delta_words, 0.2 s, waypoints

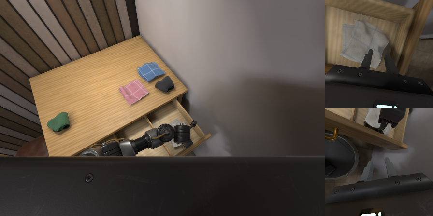R 193 729 79, 1 84 54, 45 -48 75, 34. L 121 802 228, 18 97 19, 54 6 -84, 34. Base. Head 0 62. Camera 1577, 0 88 47, 100 0 0

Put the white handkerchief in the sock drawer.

R right 0 ccw 1 L left 20 up 40 tipaway 0 open 9 E500497
